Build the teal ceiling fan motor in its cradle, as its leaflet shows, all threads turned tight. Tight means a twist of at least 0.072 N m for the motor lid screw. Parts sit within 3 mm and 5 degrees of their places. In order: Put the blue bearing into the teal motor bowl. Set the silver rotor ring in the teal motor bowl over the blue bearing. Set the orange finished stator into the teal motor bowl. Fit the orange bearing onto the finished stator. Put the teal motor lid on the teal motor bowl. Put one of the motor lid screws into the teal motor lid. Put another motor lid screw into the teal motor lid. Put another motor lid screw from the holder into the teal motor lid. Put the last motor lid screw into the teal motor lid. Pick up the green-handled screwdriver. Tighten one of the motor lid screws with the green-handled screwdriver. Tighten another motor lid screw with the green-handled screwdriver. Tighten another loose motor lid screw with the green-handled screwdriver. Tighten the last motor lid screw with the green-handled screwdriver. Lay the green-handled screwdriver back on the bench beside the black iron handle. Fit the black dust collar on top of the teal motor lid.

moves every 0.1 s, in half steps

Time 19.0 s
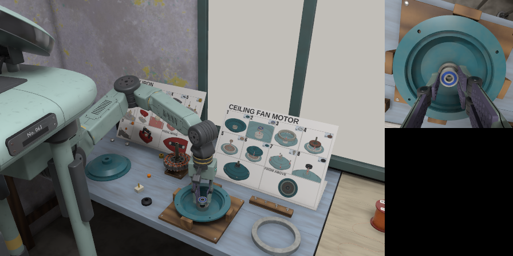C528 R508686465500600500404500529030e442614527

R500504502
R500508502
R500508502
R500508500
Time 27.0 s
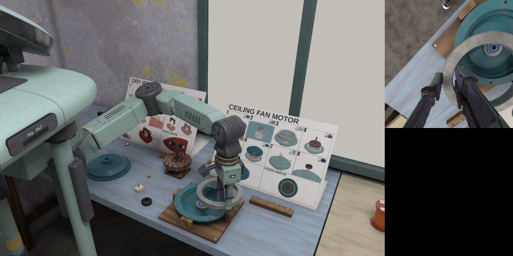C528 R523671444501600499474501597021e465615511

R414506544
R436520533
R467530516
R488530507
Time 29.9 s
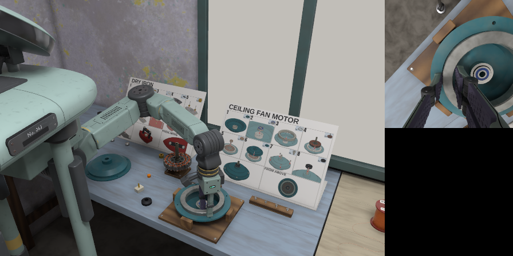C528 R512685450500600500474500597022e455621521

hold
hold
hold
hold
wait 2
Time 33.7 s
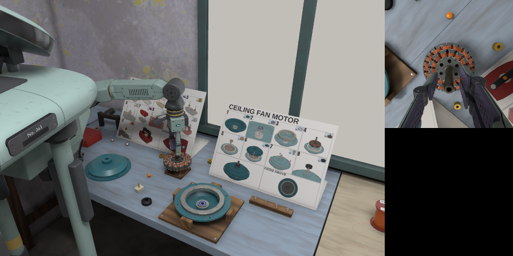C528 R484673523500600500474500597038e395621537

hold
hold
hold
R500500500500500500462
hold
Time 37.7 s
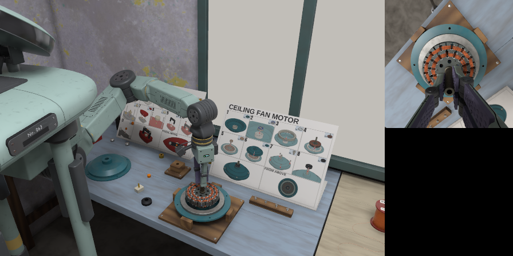C528 R508668465500600500474500597011e440609526

R500500500
R500504500
R500504500
R500504500
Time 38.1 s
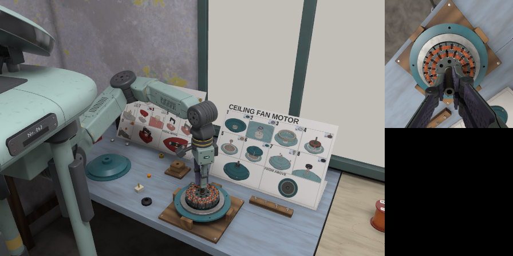C528 R508670466500600500474500597011e440609526

R500504498
R500504498
R500504500e500498500
R500504502e498498501
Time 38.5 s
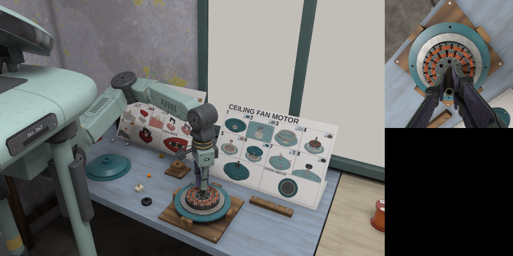C528 R508672465500600500474500597011e441610526

R500504502e500500500
R500504500e500502500
R500504500e500502500
R500504500
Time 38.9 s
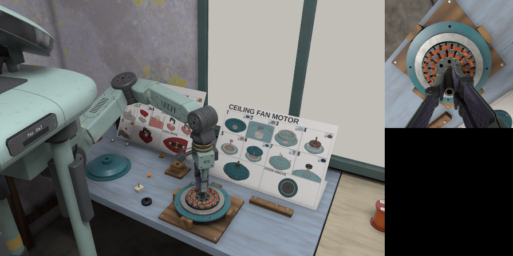C528 R508674466500600500474500597011e441611526

R500504500
hold
R498498500
hold
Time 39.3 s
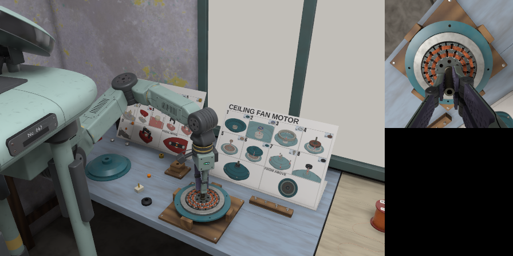C528 R508675466500600500474500597011e441612527

hold
hold
hold
R500500500500500500518
hold
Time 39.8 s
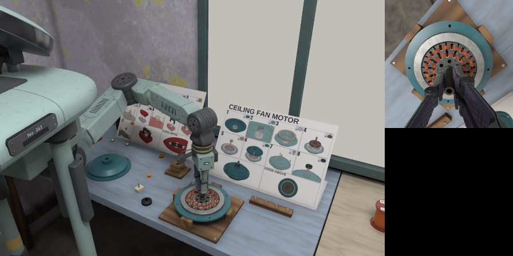C528 R508675466501600500474500597016e441611527

hold
hold
hold
hold
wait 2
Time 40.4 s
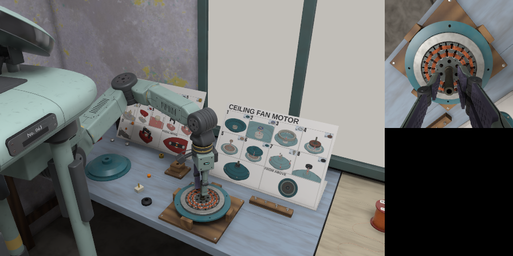C528 R508675466500600500474500597030e441612527

R500480500
R500458500
R500436500
R497424503500496500522
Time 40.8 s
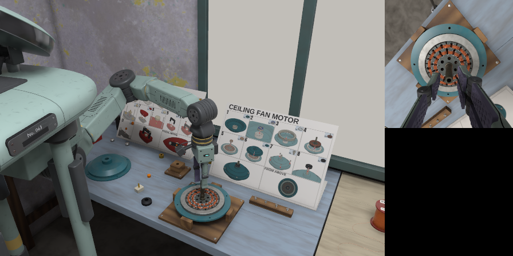C528 R508666466501600500474500596030e440608526

R480432522500482500500
R459450545500466500500e441488520
R439480567500450500500e418514537
R430502579498442501500
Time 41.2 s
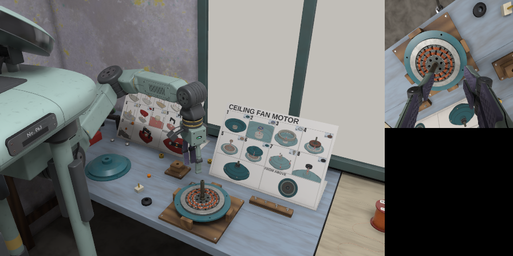C528 R499658476501600500449501586052e429606529

R426512586500436502500
R424514586500436502500
R425512582500436502500
R425512582500436502500
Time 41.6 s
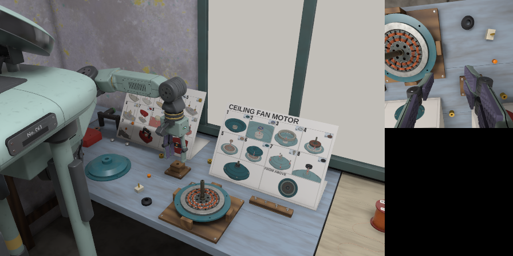C528 R483660493501600499416501555052e405607534

R427512582500438500500
R424514586500436500500
R427512582500438502500
R427512582501438502500
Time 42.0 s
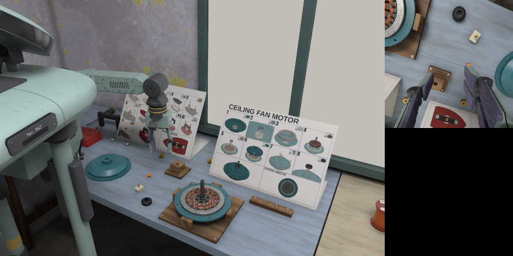C528 R468663510501600499401501513052e382609532

R425512584501436502500
R425512584501436502500
R425512584500436502500
R427512582500438500500
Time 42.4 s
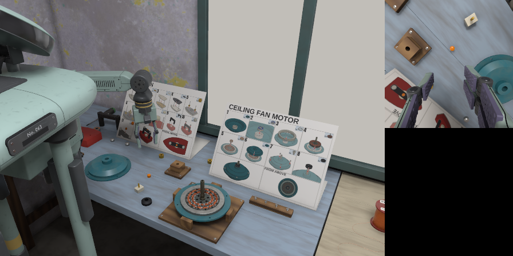C528 R453665528501600499405500468052e364609526

R427514584500438500500
R425514584501436502500
R424512586501436502500
R425512584502436500500e461492467
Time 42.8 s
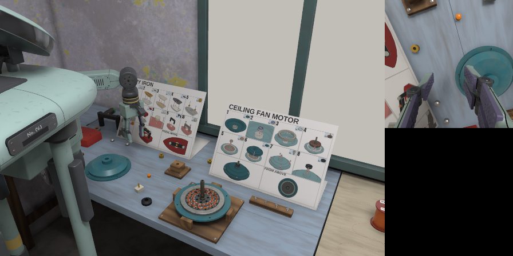C528 R438668545500600499429500430052e352610519

R424512586502436500500
R425512584500436500500
R427512582500438500500
R427512582500438502500
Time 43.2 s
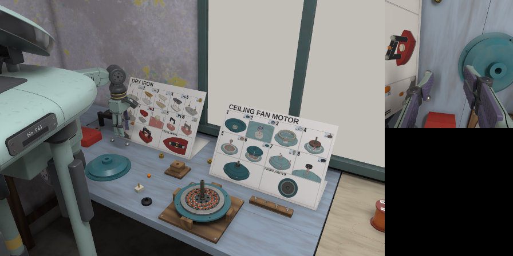C528 R422671562501600499467499405052e346610514

R427512582501438502500
R427512582501438502500
R425512584502436500500
R427512584502436500500
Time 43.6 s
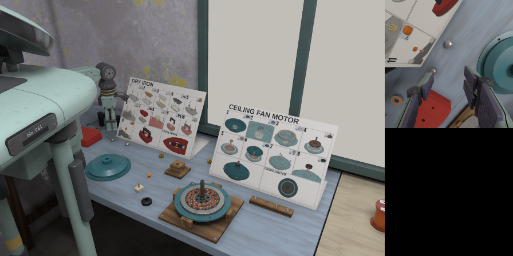C528 R407673580501600499512499401052e345611513

R427512582502438500500
R427512582501438502500
R427512584501436502500
R429512583502438500500
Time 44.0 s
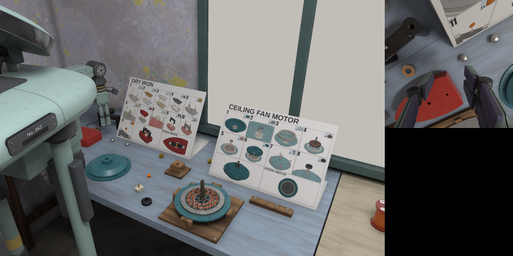C528 R392676597500600499554499416052e348613517

R427514584502436500500
R429516583502438500500
R440526571501448502500
R455538555501460502500
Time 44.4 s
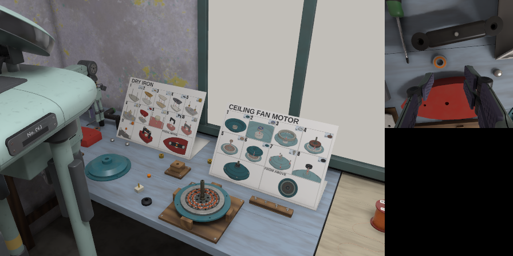C528 R378680612500600499583499444052e356618524

R476542531502476500500
R492536515
R501520504
hold
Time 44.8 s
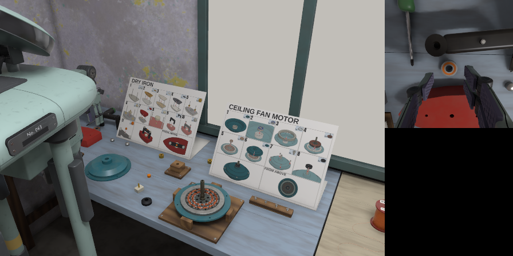C528 R376686615501600500587499450052e359623526

hold
hold
R502516500
R501534502
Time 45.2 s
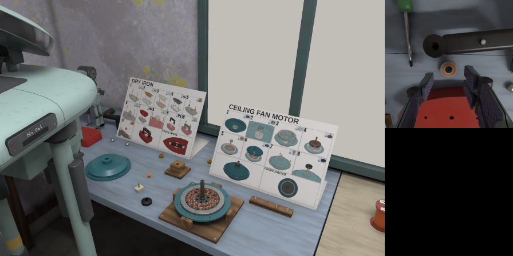C528 R376688615500600500587500450052e358623526

R503546503
R501542504
R501532502
R500518502
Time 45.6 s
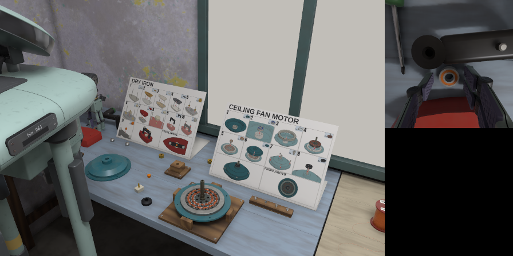C528 R376696616500600500587500450052e359628527

R502508500
hold
hold
hold
R500500498500500500460
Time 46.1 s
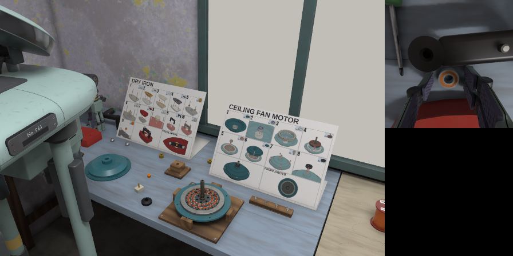C528 R376696616500600500587500450052e359628527

R500500498500500500460
R500500500500500500460
R498500501500500500460
R500500500500500500463
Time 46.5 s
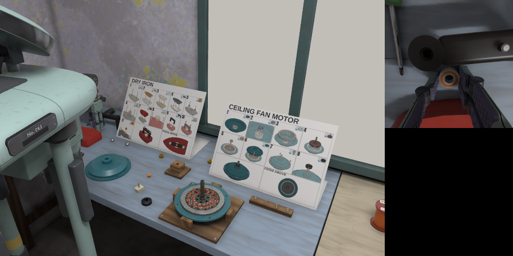C528 R376696616500600500587500450033e359628527

hold
hold
hold
hold
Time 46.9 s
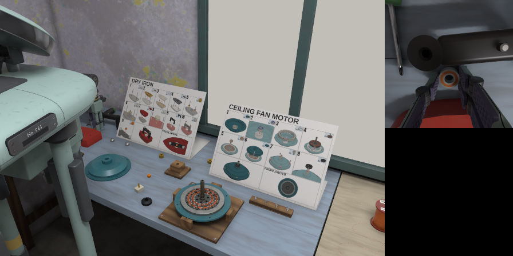C528 R376696616500600500587500450033e358628527

hold
R500482500
R500464500
R500438498
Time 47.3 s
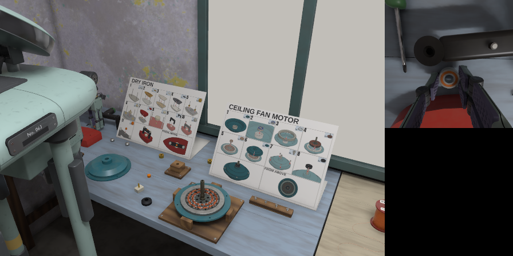C528 R377692615500600500587500450033e358626527

R505426495
R526428472
R549442445
R565462424
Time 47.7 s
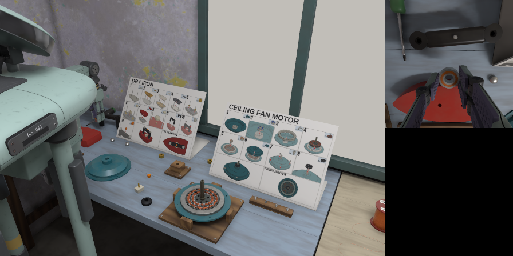C528 R383678608500600501587501450033e355618523

R573476416
R576486412
R576486414
R576486412
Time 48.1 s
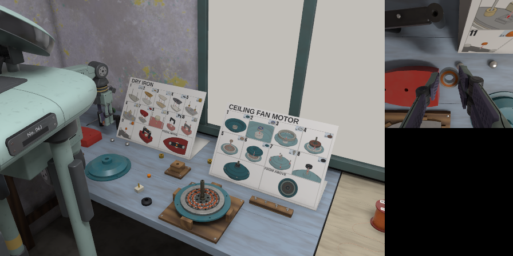C528 R398675591500600501587501450033e348610516

R578486413e488484482
R578486413e490498491
R578486413e495496495
R578486413e500504502
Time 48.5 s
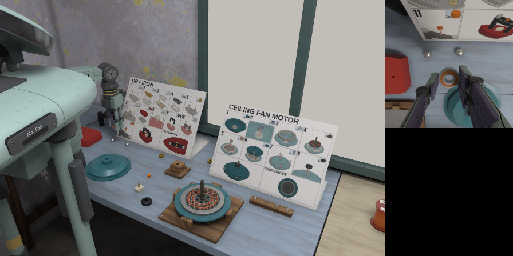C528 R414672573500600501587501450033e346607513

R578486413e502512507
R578486413e510506511
R575486416
R578484413e524498519
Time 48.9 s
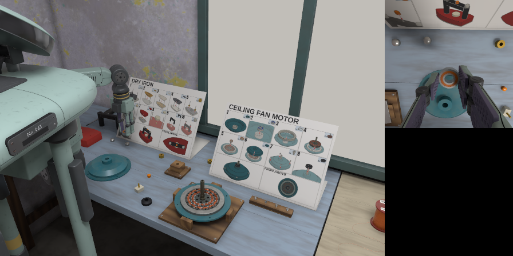C528 R429669555500600501587500450033e348607514

R578484413498500500500e530510528
R578486415e536504530
R578486415
R578486413e552496532
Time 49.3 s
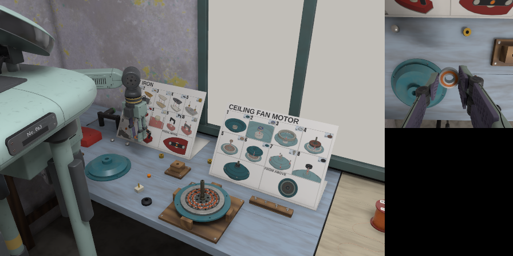C528 R445666537500600500587500450033e355607519

R576484414e558510540
R578486415e567500538
R575486416e574480527
R576486414e581492531
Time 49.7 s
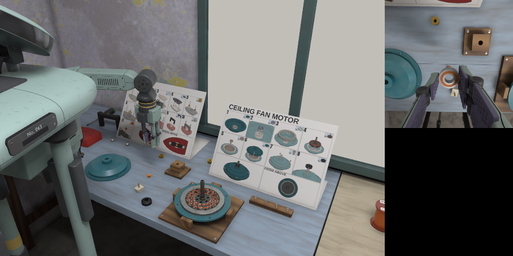C528 R460663520500600500587500450033e369605526

R576484414e592504534
R578484413e596496529
R576486414e604498522
R576484414e609504520
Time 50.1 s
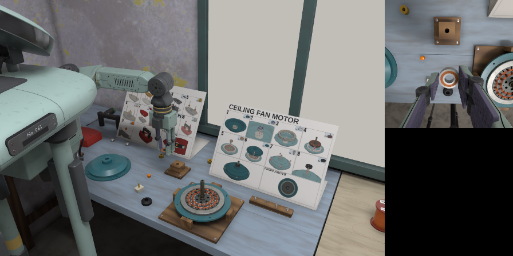C528 R476660502500600500587500450033e389604532

R576486414e612496508
R578486415e617498501
R575486416e619508495
R576484414e617500485
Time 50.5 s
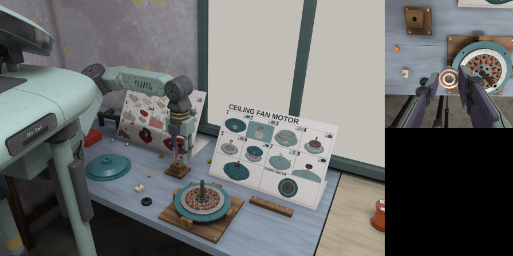C528 R492657484500600500587500450033e413605533

R576486414e611484471
R575486416e605482463
R567492422e603512469
R546516448e572532485
